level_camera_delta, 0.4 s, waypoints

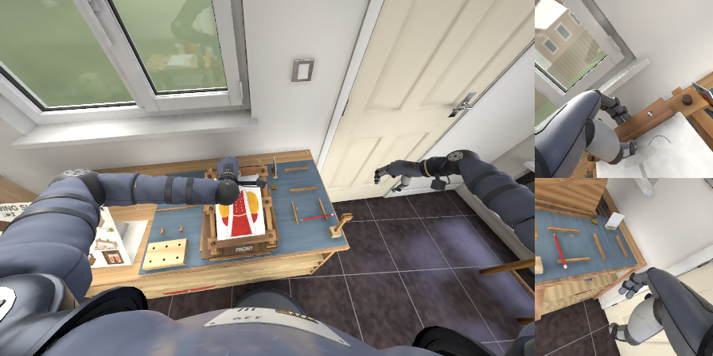R 469 571 410, 0 100 0, -74 0 67, 49, tips 15 15 124, 23 79 126, 6 79 125, -10 40 67, -21 39 60. L -125 543 454, -6 90 44, 13 45 -89, 32, tips 15 -22 124, 24 -69 125, 6 -69 126, -10 -43 56, -22 -42 51. Base. Head 6 52. Camera 1558, 0 79 61, 100 0 0

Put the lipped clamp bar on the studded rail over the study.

R500500500500500500501t500500500i500500500m500500500l500500500 L500484493500499500519t500509500i500490500m500490500r500502504l500501503 B500500500
